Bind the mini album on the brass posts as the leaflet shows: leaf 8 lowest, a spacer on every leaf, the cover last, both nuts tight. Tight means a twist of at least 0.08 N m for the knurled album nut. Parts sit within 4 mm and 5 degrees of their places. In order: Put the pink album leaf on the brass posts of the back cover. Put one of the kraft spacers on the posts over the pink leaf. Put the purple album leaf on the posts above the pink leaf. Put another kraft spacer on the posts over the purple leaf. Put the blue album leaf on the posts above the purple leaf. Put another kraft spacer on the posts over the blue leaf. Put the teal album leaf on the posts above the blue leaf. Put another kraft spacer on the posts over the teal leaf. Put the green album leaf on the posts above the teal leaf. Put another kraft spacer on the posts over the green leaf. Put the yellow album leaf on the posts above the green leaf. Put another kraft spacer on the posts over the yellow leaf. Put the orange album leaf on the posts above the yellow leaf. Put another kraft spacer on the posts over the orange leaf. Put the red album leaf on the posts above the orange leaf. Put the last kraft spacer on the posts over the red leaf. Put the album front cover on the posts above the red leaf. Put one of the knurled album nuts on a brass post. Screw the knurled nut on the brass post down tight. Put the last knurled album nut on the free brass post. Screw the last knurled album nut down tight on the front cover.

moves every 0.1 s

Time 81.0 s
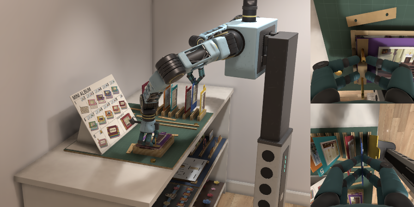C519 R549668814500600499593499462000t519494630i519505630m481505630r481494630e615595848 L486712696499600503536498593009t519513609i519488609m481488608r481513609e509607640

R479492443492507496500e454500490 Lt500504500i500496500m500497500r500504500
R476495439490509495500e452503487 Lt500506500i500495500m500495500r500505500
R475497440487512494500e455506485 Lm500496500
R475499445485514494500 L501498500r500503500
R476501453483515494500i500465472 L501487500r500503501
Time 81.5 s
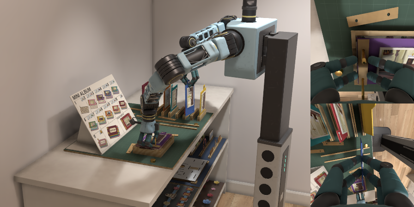C519 R539666790507598483586486450000t519494630i519505630m481505630r481494630e596596843 L486712696498600502536499593019t519518609i519483609m481483608r481518608e509608640

R478502460482515493500 L501472500r500502501
R480503466482516493500 L501455500i500498500r500500501
R482504469483516493500 L502445500m500499501
R482504472483516494500 L501441500499500499500t500499500i500499500
R482505474483516494500 L501443500498500498500
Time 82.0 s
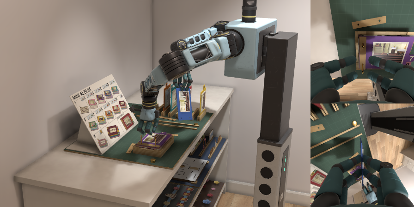C519 R529667774510590458570463439000t519494630i519505630m481505630r481494630e588603837 L486695696498600502536499593022t519519609i519481609m481482608r481519609e513602633

R482505476483516494500 L500452500
R482506477483516493500 L501464501
R483506477483516493500 L501479501499500498500
R483506476483516493500 L501490500
R484507476483516493500
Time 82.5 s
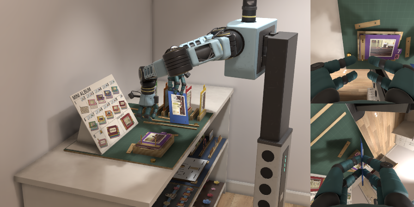C519 R521669763507576435551442437000t519494630i519505630m481505630r481494630e584611833 L486681696500600500536500593021t519518609i519481609m481482609r481519609e515598630

R484507476483517493500
R485508476483517493500
R485509476483517493500
R486510477483516494500
R486511477483516494500
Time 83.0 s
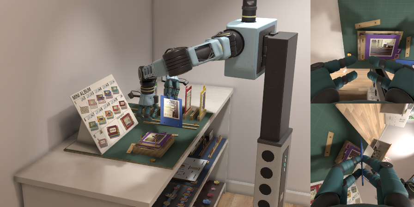C519 R514672752497557418529422444000t519494630i519505630m481505630r481494630e583621828 L486681695500600500536500593021t519518609i519481609m481482609r481519609e515598630

R486512477483516493500
R486512477483517493500
R486513477483517493500
R487513477483517493500
R487514477483516493500
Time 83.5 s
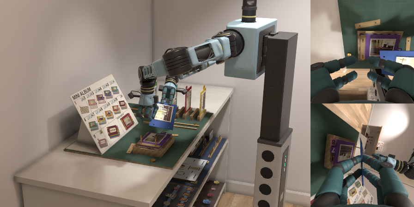C519 R507677741482537409509408461000t519494630i519505630m481505630r481494630e584633820 L486681695500600500536500593021t519518609i519481609m481482609r481519609e515598630

R487515477484516493500
R488520475485515494500
R490524475488513495500
R493522479491510496500
R496517486
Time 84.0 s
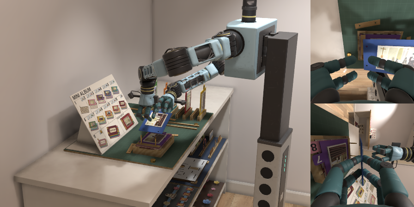C519 R501684731467520408495402480000t519494630i519505630m481505630r481494630e585643807 L486681695500600500536500593021t519518609i519481609m481482609r481519609e515598630

R499510493498504499500
hold
hold
R501500500500500500500
hold
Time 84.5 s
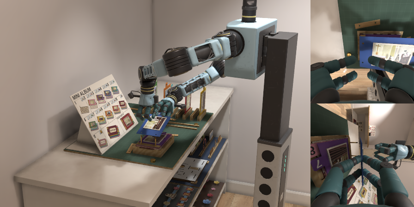C519 R500687729464519409493402482000t519494630i519505630m481505630r481494630e585645804 L486681695500600500536500593021t519518609i519481609m481482609r481519609e515598630

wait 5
R502499501
hold
hold
hold
R501501501
R500503501
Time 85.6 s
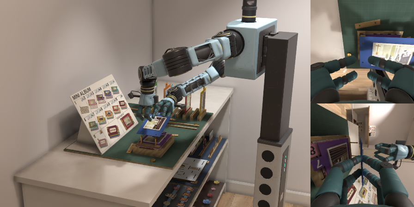C519 R500687729464519409493402482000t519494630i519505630m481505630r481494630e585645804 L486681695500600500536500593021t519518609i519481609m481482609r481519609e515598630

R500505501499500500500
R499506501
R500505501
R500504500
R502503500
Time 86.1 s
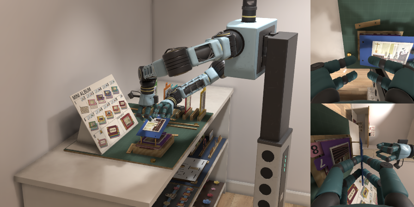C519 R499689730464518408493402483000t519494630i519505630m481505630r481494630e584645801 L486681695500600500536500593021t519518609i519481609m481482609r481519609e515598630

R503502500
R502501501501501500500
R501500502
R501500502501500500500
R502500501
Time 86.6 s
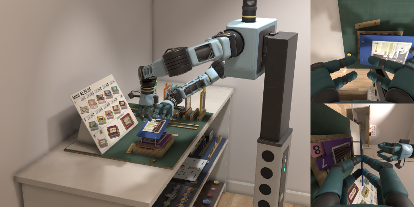C519 R499690730464519409493402482000t519494630i519505630m481505630r481494630e585645802 L486681695500600500536500593021t519518609i519481609m481482609r481519609e515598630

R502500499501500500500t500521488i500466473m500463468r500536471
R501500498
R499500499501500500500
hold
R501500499501500500500
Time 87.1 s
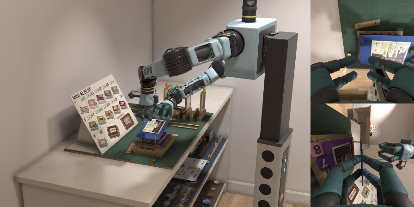C519 R499691729464520409493402481000t519494630i519505630m481505630r481494630e584645801 L486681695500600500536500593021t519518609i519481609m481482609r481519609e515598630

R503500499
R502500500
R501500501501500500500
R502500502
R503500501
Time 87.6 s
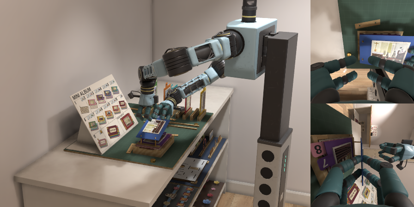C519 R499691729464521409492402480000t519494630i519505630m481505630r481494630e584645802 L486681695500600500536500593021t519518609i519481609m481482609r481519609e515598630

hold
R501501501501500499500
R500502500
R500503499
R501505499501500500500
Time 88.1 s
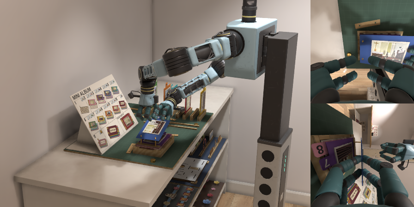C519 R499692729464523409491403479000t519494630i519505630m481505630r481494630e584645801 L486681695500600500536500593021t519518609i519481609m481482609r481519609e515598630

R502507500
hold
R501503499
hold
hold
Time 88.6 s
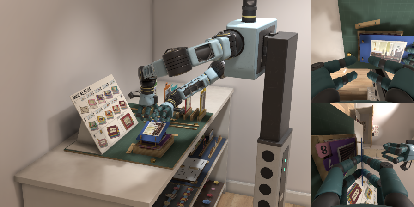C519 R499694729464523409491403478000t519494630i519505630m481505630r481494630e583645800 L486681695500600500536500593021t519518609i519481609m481482609r481519609e515598630

hold
R502507500
R502514500t500516491i500473481m500470478r500530479
R501514499504500499500t500506497i500490495m500489494r500511494
R501509499508500497500t500499500i500501500m500501500r500499500
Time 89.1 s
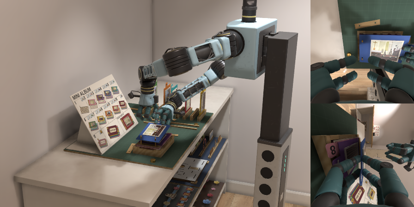C519 R499698730465525410491403477000t519492630i519505630m481505630r481492631e583646797 L486681696500600500536500593021t519518609i519481609m481482609r481519609e515598630

R501504499512500496500t500497500i500504500m500504500r500497500
R502503501512501496500
R503504506509500497500
R505505511m500502500
R507506517i500502500
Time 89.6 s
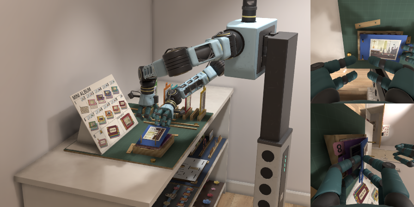C519 R500700732466538414486408464003t519490630i519509630m481509630r481490631e582643803 L486681695500600500536500593021t519518609i519481609m481482609r481519609e515598630

R509504520m500502501r500499500
R510498523502500499500
R510491524504500498500m500501500
R508485519508500497500
R506481512510500496500
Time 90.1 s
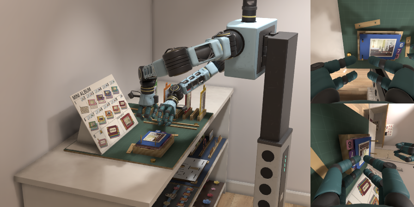C519 R503698740467544417484410459004t519490630i519510630m481510630r481489631e585640812 L486681696500600500536500593021t519518609i519481609m481482609r481519609e515598630

R504478506512500496500t500499500i500501501m500502500
R503478504511500496500t500498501i500502501r500499500
R502485503508500497500i500502501m500502501
R502492502i500502501
R502497501
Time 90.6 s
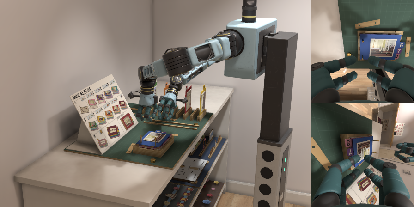C519 R504692742469556423479417448008t519488631i519512631m481512631r481488631e581629820 L486681695500600500536500593021t519518609i519481609m481482609r481519609e515598630

hold
R502499500500499500500
hold
hold
hold
R503487506502497501500t500498500i500502500m500502500r500498500 L506503511500507500500e492499508
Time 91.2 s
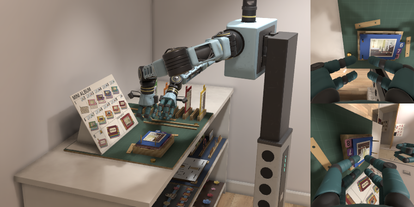C519 R504692742469556423480417448008t519488631i519512631m481512631r481488631e580629820 L486681695500600500536500593021t519518609i519481609m481482609r481519609e515598630

R504475512505493502500 L510507522500515500500e485501517
R503467519509488504500t500498500i500502500 L514511531500521501500
R502467522511484505500 L516513535500523500500
R501469524512481505500 L516513535500523500500
R500471524513480506500 L516513535500523500500
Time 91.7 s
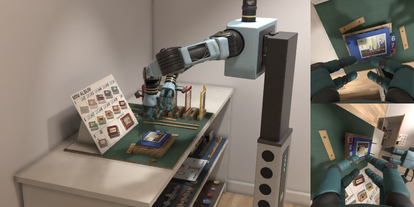C519 R505681749479564426494423436013t519485631i519514631m481514631r481486631e579618825 L490685707500600500560500580021t519518609i519481609m481482609r481518609e508600639

R500474525514480506500 L517513535501523500500
R501476527514480506500 L517513535501524500500
R502479529514480506500 L517513535501524500500
R503482531513480506500 L517513536501524500500
R504486532513480505500 L516513536501523501500e488509537
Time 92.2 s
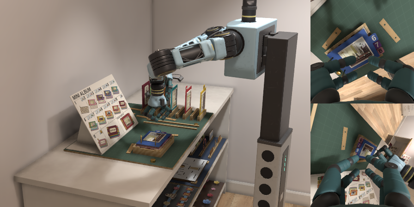C519 R505672761493576436521438424013t519485631i519515631m481514631r481486631e576608827 L497691722501600500584500555021t519518609i519481609m481482609r481518609e501604653

R505489533514480505500 L516514535501523501500e489507539
R505492534514480506500 L516513535500523501500e491508539
R505494535514480506500 L516513535500524500500e494510537
R506494536514480506500 L517513535501524500500e496510538
R506495536514480505500 L517513535501524500500e498510538
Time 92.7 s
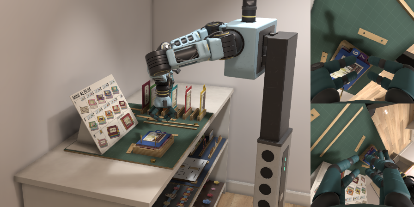C519 R507669776502587451547456424013t519485631i519515631m481514631r481486631e576601828 L503698737500600499597500522021t519518609i519481609m481482609r481518609e498608669

R506495536514480505500 L516513535501523500500
R506495535514480506500 L515513533501523500500
R506494536514480506500 L512516525501519500500
R508494538514480506500 L508518515501514500500
R509495540514480505500 L504514506500508501500
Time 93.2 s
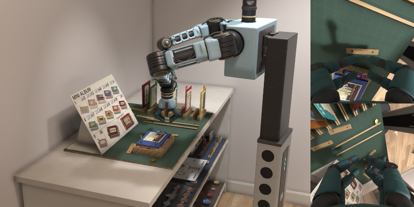C519 R510667792506596471571476434013t519485631i519515631m481514631r481486631e578596831 L509704750501600500600499492021t519518609i519481609m481482609r481518609e499613683

R511495544514480506500
R514495550514481506500
R517495557513482505500 L501500500501500500500
R521495561511484504500
R523496563510487503500e530490518
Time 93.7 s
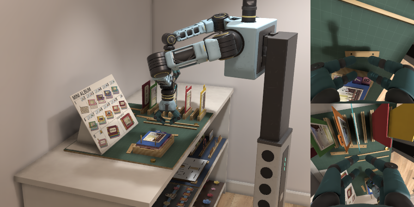C519 R515665814503600491588493453013t519485631i519515631m481514631r481486631e586591837 L509706750500600500599500489021t519518609i519481609m481482609r481518609e499614684

R524497561508490503500
R523498556506492502500
R517505540504494501500
R510511523503497501500 L501499499
R505511509
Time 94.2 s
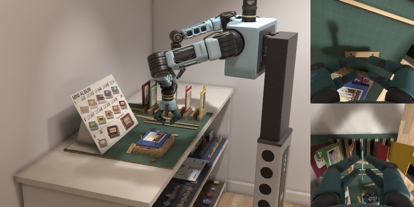C519 R524666836500600499593499464013t519485631i519515631m481514631r481486631e597590843 L509706750500600500599500489021t519518609i519481609m481482609r481518609e499614684

hold
R501502499
hold
hold
hold
hold
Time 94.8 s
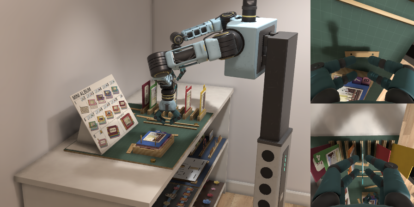C519 R524668836500600500593500464013t519485631i519515631m481514631r481486631e597591843 L509706750500600500599500489021t519518609i519481609m481482609r481518609e499614684

hold
R500499497 L500500498
hold
hold
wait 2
L501510499
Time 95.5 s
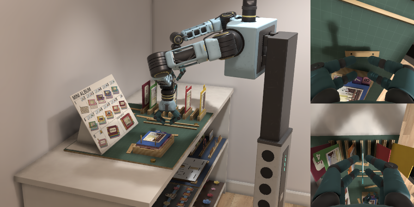C519 R524668836500600500593500464013t519485631i519515631m481514631r481486631e597591843 L509706750500600500599500489021t519518609i519481609m481482609r481518609e499614684

L501521500
L501532500
L500535499
L501531499
L501523498
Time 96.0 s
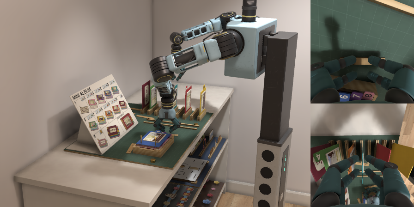C519 R524668836500600500593500464013t519485631i519515631m481514631r481486631e597591843 L509718750500600500599499489021t519518609i519481609m481482609r481518609e502620687

L501515499
L500510499
hold
hold
hold
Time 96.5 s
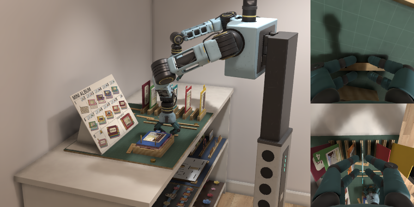C519 R524668836500600500593500464013t519485631i519515631m481514631r481486631e597591843 L509722750500600500599500489020t519518609i519481609m481482609r481518609e503622688

Lm500499500
Lt500501500
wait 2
L501501503m500499501
L502499510
L503499516r500500501
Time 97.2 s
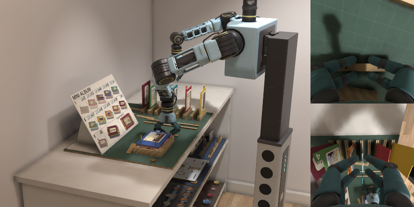C519 R524668836500600500593500464013t519485631i519515631m481514631r481486631e597591843 L509722751500600500599500489021t519519609i519482609m481482609r481518609e503622689

L503499519
L503496516500496500500
L502493509500490500500
L501489503500484500500
L500488499500480500500
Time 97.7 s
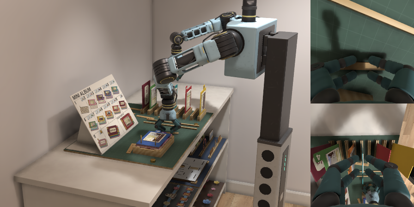C519 R524668836500600500593500464013t519485631i519515631m481514631r481486631e597591843 L510720757500600500600500498021t519519609i519481609m481481609r481519609e505623693

L500489498500478500500
L501489499500477500500
L501489499500477500500
L501489499500477500500
L500490499500477500500
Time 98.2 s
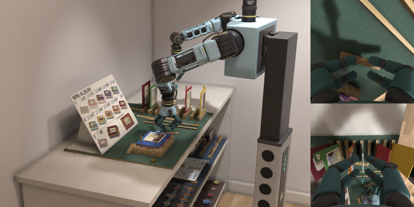C519 R524668836500600500593500464013t519485631i519515631m481514631r481486631e597591843 L510716757500600500595500531021t519519609i519481609m481481609r481519610e503622691

L501490499500477500500
L501491499500477500500
L501493499500477500500
L500495498500477500500
L500496498500477500500
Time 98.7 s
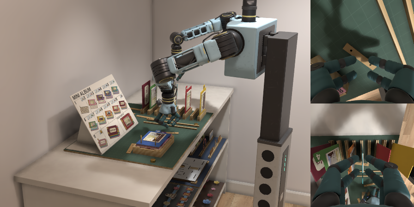C519 R524668836500600500593500464013t519485631i519515631m481514631r481486631e597591843 L510712757500600500579500562021t519519609i519481609m481481609r481519610e503622689

L501497498500477500500
L501497498500477500500
L501497498500477500500
L501497498500477500500
L501497498500477500500
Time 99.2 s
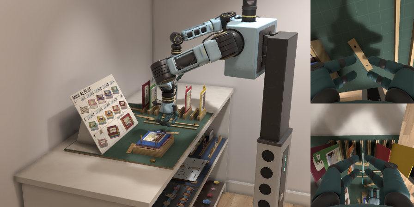C519 R524668836500600500593500464013t519485631i519515631m481514631r481486631e597591843 L510711756500600500553500585021t519519609i519481609m481481609r481519610e503622688

L500497498500477501500
L500497498500478501500
L501498498500478500500
L501498498500479500500
L501498498500482500500
